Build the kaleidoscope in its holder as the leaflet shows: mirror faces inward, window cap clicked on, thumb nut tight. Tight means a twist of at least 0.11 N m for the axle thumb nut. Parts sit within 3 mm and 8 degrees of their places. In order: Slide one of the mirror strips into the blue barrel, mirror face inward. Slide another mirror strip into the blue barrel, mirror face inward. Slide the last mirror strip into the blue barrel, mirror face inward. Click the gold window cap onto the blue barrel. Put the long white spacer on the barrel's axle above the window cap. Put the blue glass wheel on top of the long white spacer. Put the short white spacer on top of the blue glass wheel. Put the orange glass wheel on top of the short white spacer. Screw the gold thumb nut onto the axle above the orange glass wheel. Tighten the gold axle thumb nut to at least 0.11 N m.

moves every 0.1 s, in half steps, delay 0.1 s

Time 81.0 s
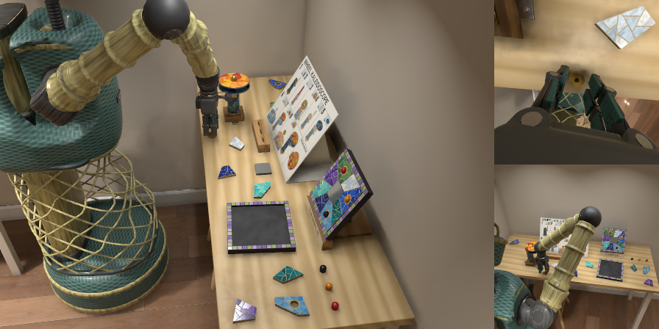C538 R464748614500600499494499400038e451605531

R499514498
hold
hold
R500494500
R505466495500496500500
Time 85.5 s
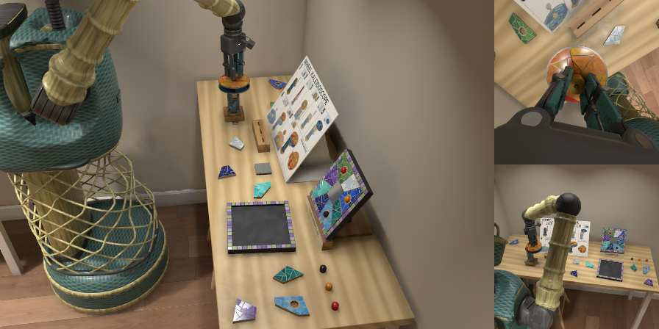C538 R487701640500600501422500437025e432582552

R499504502499604502500
R499504502499602502500
R499504502499602502500
R499504502499604502500
R499504504499600502500
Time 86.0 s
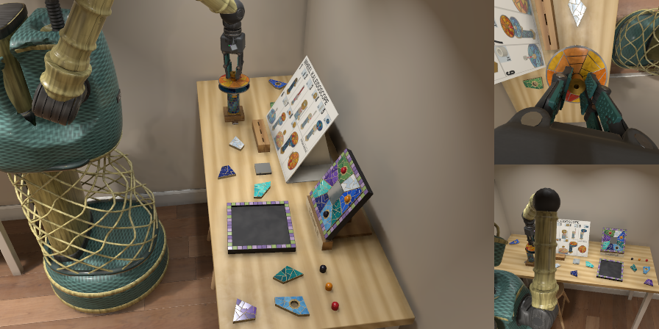C538 R486701640500600501405500531025e417572572

R499504502499602502500
R499504502499602502500
R499504502499596502500
R499504502499590502500e467504570
R499504502499588502500e482504543
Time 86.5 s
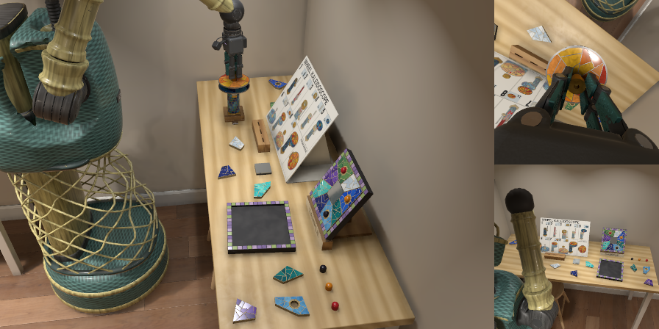C538 R487700640501600500471500596025e403569594

R499504502501588502500e495504519
R499504502501588502500e503502503
R498504501501588502500e507502496
R498504501501588502500e505502497
R499504502501590502500e505502495
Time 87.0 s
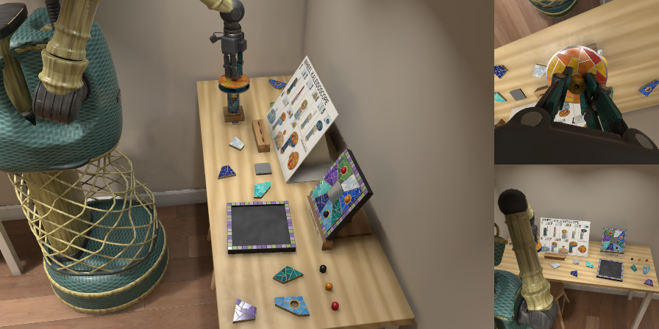C538 R487701640500600500554500584025e400570601

R499504502501588502500e508502494
R499504502502588501500e505500497
R498504501502590501500e503500497
R498504501502590501500e505500495
R499504502501588502500e508500492
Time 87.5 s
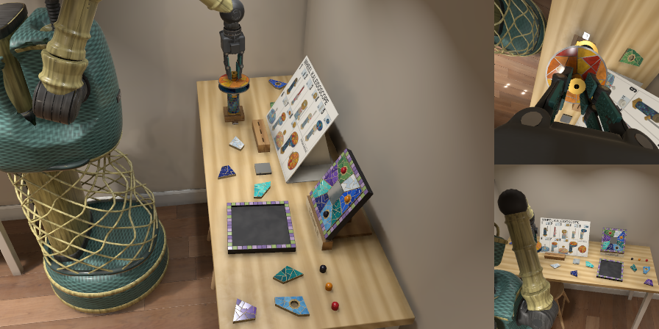C538 R486701640501600500599499513025e400570601

R499504502501588502500e508502494
R498504501502590501500e502502499
R497504503502586501500e502502499
R499504504499554502500e507502496
R499504502499518502500
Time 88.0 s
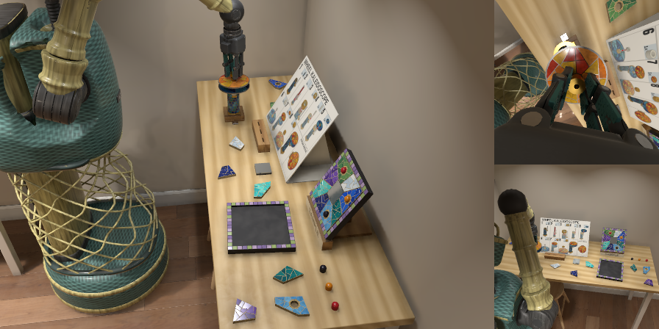C538 R486701640501600500578499437025e399570601

hold
hold
R498504501502498501513
hold
hold
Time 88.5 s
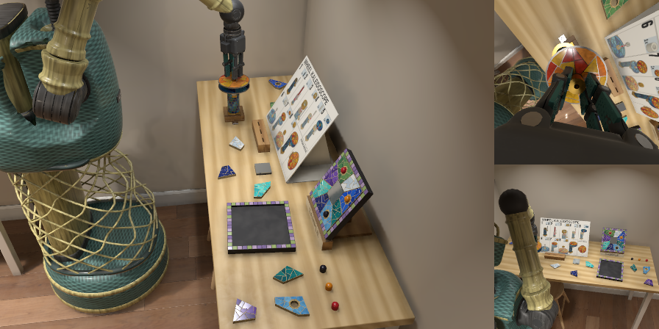C538 R486701640501600500575500434030e400570600

hold
R499500502500494500500
R500500500500460500500
R500498500498420499500
R501498498500400500500e549500418
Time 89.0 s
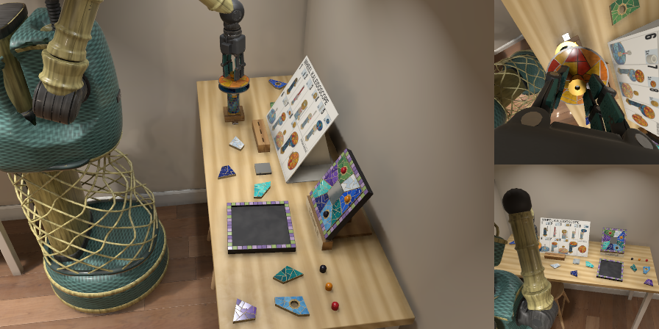C538 R486701641500600500588500452038e402570597

R500498500500396500500e558506408
R502500501500398500500
R500500500500398500500e555518417
R499500502501396498500
R500500500501398498500e554528421
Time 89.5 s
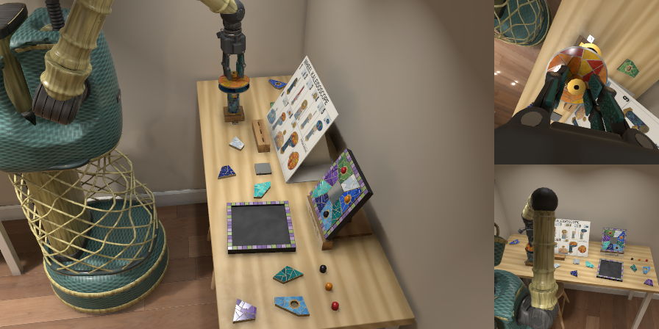C538 R486701641500600500587500548038e416572574

R500500500500398500500
R502500501500396500500e555540426
R500500500500398500500
R500500500500398500500e552546437
R499500502501398498500e553548440
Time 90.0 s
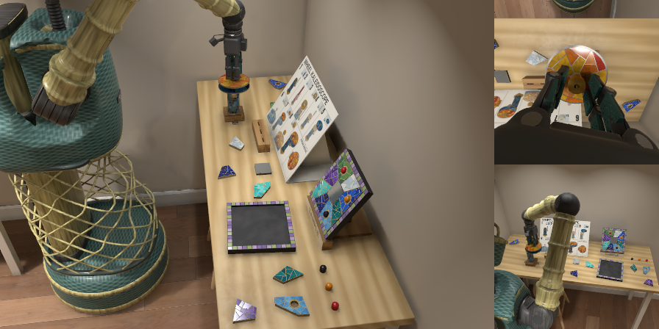C538 R487701641500600500506500600038e431581553

R500502500501398498500
R500502500500398500500e546552450
R498500501498398499500e545556454
R500500500499398498500
R500502500501396498500e537554462
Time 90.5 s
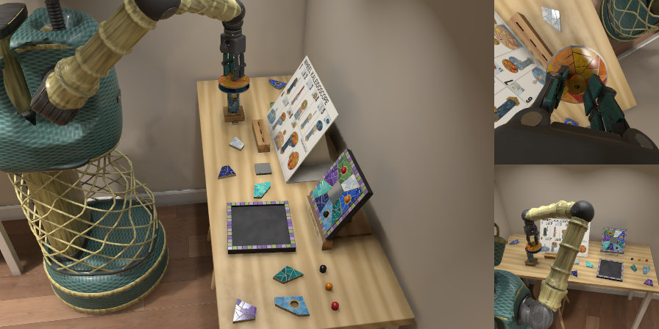C538 R486701641500600500419500559038e444595538

R498500501500398500500
R500500500500398500500e535552470
R500500500500396500500
R500502500501398498500e529552477
R499502502501398498500
